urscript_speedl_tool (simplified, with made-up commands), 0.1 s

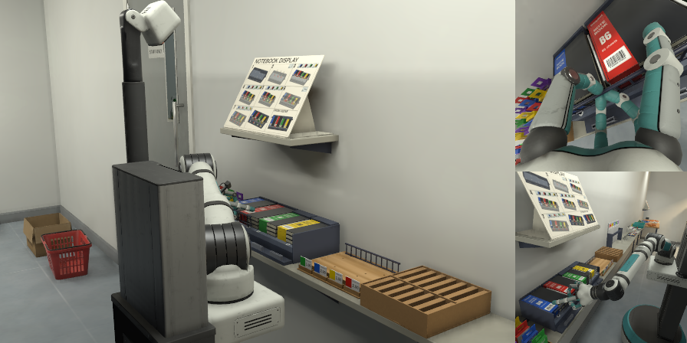R -90 538 2020, 74 46 50, -39 89 -23, 6, tips 0 -9 132, 89 -29 146, 7 9 132, -7 10 132, -89 -29 145. Base. Camera 637, 0 19 98, 100 2 0

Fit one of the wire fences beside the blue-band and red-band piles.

speedl(in_tool([0.001, 0.016, 0.007, 0.00, 0.00, 0.00]), a=5)
rq_move(255)
set_thumb([0.000, 0.000, 0.000])
set_index([0.000, 0.000, 0.000])
set_middle([0.000, 0.000, 0.000])
set_ring([0.000, 0.000, 0.000])
set_little([0.000, 0.000, 0.000])
set_base([0.000, 0.000, 0.00])
